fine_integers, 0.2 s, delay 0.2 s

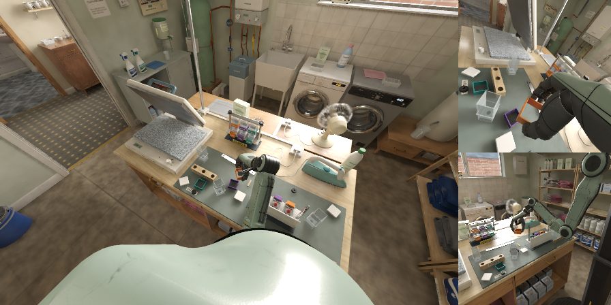R 517 227 218, -12 12 -99, 71 70 0, 52, tips 20 18 149, 31 89 150, 8 89 150, -14 51 67. Base. Camera 95 40 944, 54 33 -78, 53 -85 0
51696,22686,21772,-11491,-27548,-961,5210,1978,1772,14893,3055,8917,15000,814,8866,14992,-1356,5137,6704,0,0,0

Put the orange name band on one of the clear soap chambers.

45332,30141,19553,-9036,-28324,-821,3759,2039,3429,14689,2982,8166,14893,783,8077,14840,-1353,5140,6697,-8,0,4
